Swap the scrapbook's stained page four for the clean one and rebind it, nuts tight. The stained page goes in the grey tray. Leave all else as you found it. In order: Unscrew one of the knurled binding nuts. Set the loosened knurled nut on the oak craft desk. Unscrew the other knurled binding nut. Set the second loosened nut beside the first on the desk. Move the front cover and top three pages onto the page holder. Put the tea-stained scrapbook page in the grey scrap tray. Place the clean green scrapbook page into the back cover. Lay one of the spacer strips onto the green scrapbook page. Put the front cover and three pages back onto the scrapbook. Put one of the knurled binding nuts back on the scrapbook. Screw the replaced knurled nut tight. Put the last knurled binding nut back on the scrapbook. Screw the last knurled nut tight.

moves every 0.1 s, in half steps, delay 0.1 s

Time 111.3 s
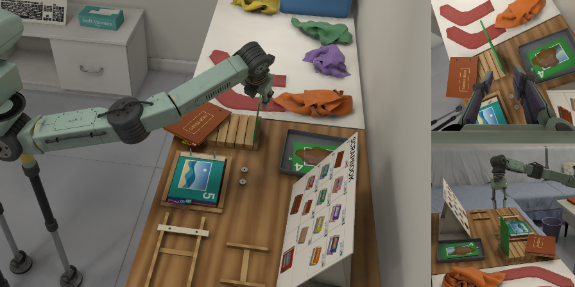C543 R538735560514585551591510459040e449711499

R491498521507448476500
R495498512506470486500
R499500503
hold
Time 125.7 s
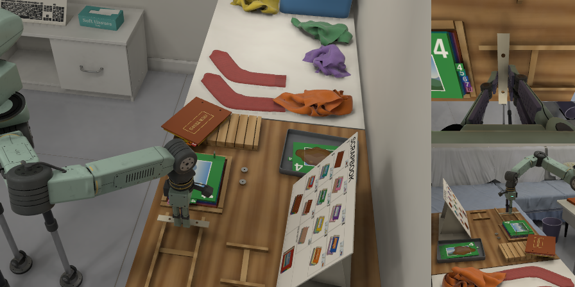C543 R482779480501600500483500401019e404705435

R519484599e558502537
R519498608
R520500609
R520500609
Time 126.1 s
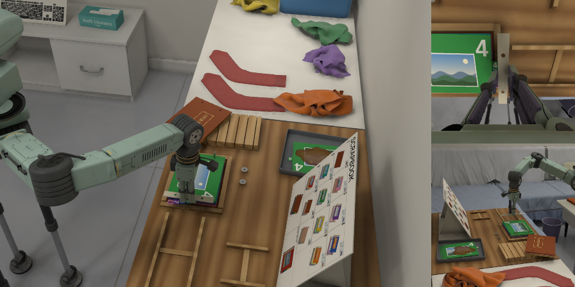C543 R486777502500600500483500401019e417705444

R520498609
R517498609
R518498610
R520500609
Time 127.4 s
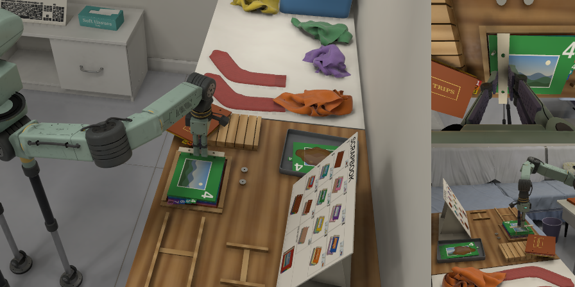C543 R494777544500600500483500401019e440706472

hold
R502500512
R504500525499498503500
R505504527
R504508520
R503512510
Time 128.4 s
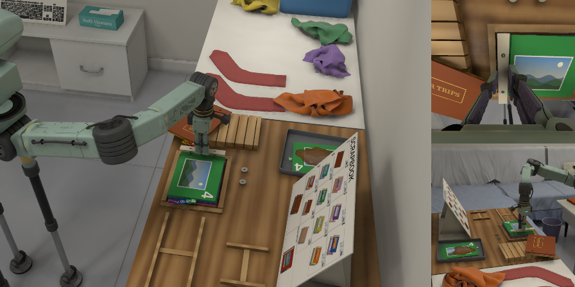C543 R495781549499600500484499401019e443709477

R500524500
R500516500
hold
hold
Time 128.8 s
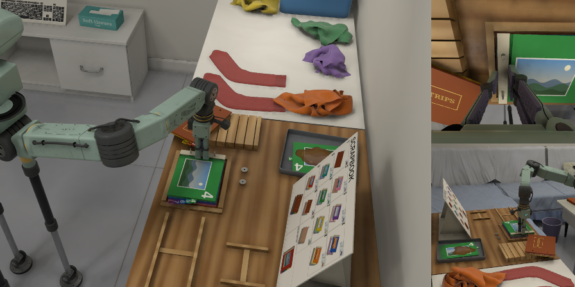C543 R495785549499600500484500401019e443711477

hold
R500500500501500502513
hold
R500500500500500500500
hold
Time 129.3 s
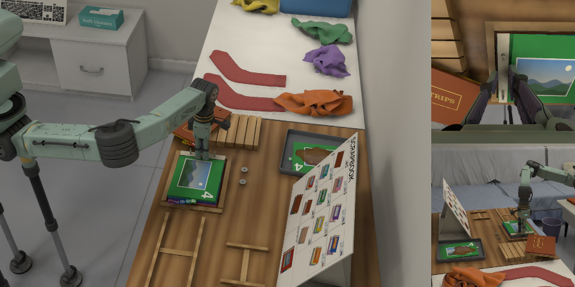C543 R495785549498600500484500401027e443711477

hold
hold
R500488500
R500464500
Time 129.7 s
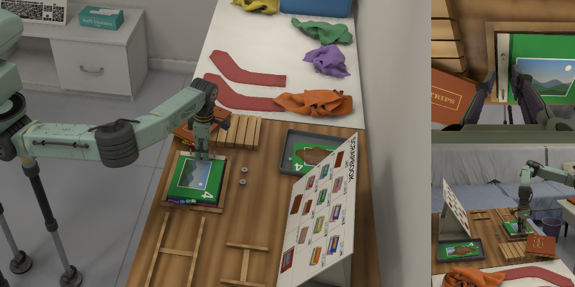C543 R495785549499600500484500401032e443710477

R499448498505500497500
R496446497513502495500
R493460495526506493500
R491478491540508490500
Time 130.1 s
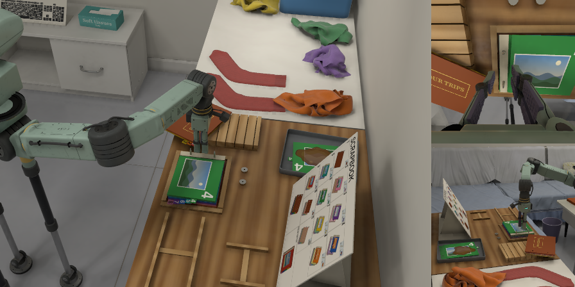C543 R494774549502600509483510402032e439707470

R488490491550508487500
R488492491551508486500
R487492493551508486500
R487494493551508486500
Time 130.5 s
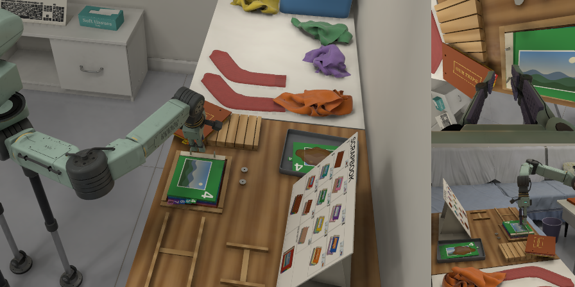C543 R491772547514589543480545413032e427717449

R486494491553508485500
R486494491551508486500
R486496494551508486500e424624443
R486496496551508486500e424632459
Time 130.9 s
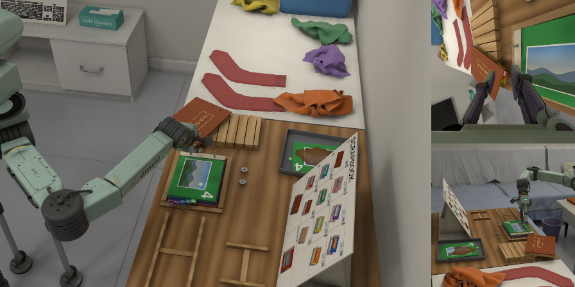C543 R489771546526566571482575437032e413738435

R488496495553508485500
R488496495551508486500
R489498497543508488500
R493498499533506489500
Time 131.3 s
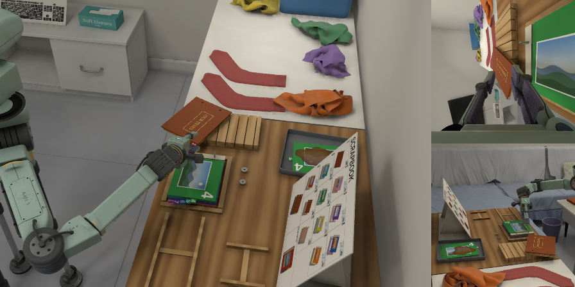C543 R486770545536534587488594468032e397765433

R496498500521504493500
hold
hold
hold
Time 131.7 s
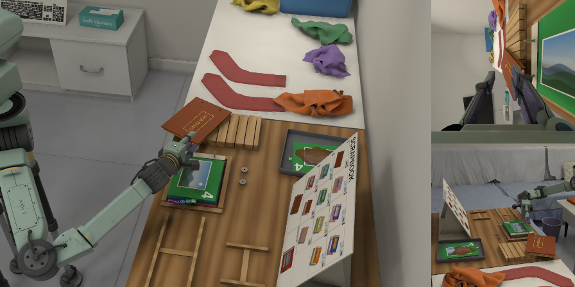C543 R485770545538524589491597477032e393773435

hold
hold
R499502498
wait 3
Re502484492
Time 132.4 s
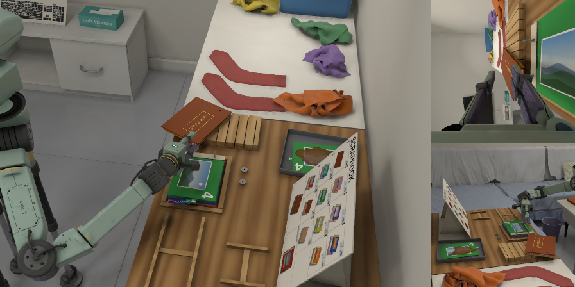C543 R485770544538525589491597477032e392773435

Re507450478
Re509424470
Re514418475
Re513426482
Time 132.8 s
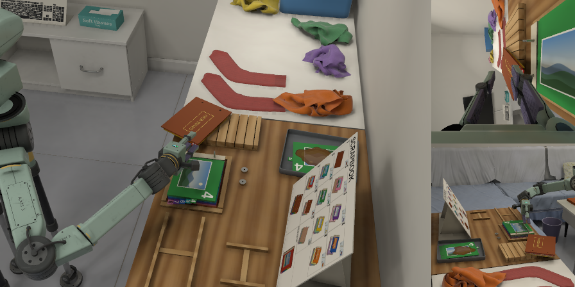C543 R485770544538525589491597477032e394760430

Re514432488
Re510438490
Re511446494
Re510452497
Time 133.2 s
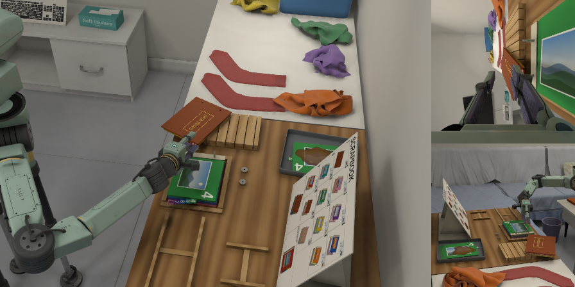C543 R485770545538525589490597477032e397747427

Re512456501
Re510464502
R500502500
hold
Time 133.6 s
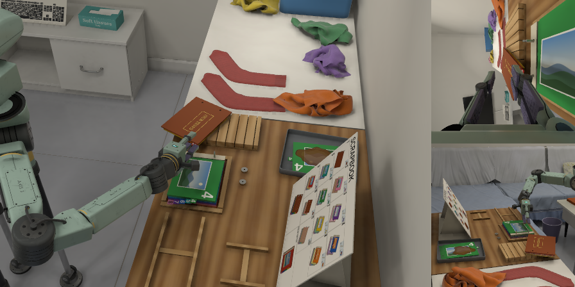C543 R485770544538525589490597477032e398740427

hold
hold
R490502507507506496500
R480504518514512492500
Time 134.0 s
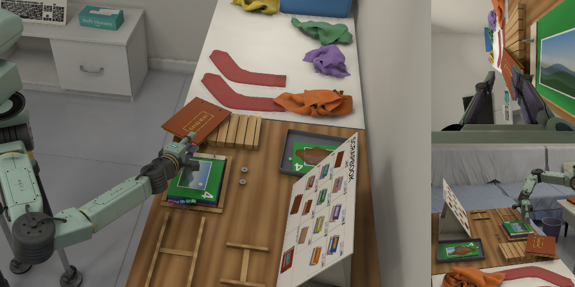C543 R485770545540523589491597479032e397741427

R469506528521518489500
R463508533525524487500
R456514540525530487500
R454518541520534487500
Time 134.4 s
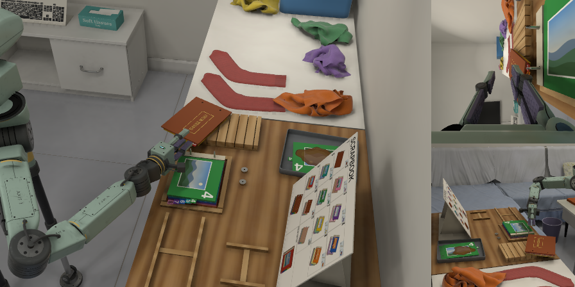C543 R477772552556504583498600496032e390761428

R454524545513538491500
R455530547507542496500
R458534545501542502500
R457538543499542503500
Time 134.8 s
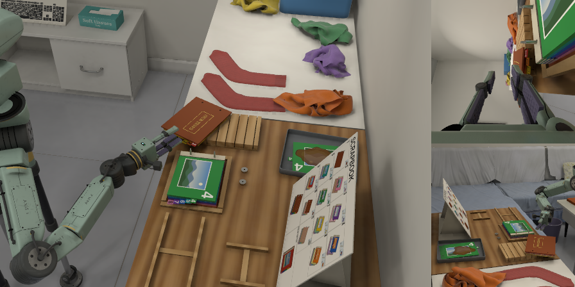C543 R468778561577497564502600502032e390779437

R462538539497538504500
R469536535497532504500
R480534522497522504500
R491534512498512501500
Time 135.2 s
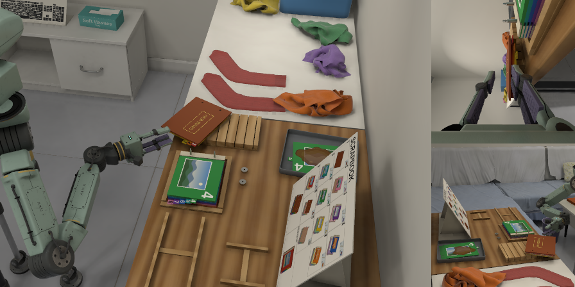C543 R461785568590500544500600501032e392796452

R497522504
hold
hold
R500500500
R502500504
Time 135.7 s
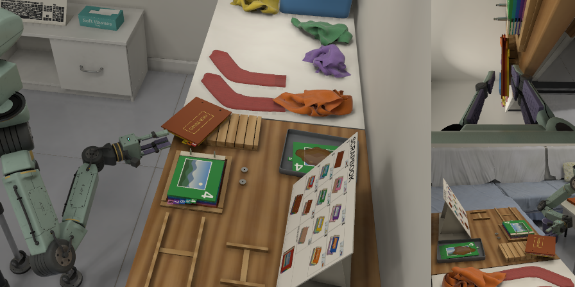C543 R461788569590500543500600500032e391797453

R508502514501500502500
R515506528
R519506535
R520504537
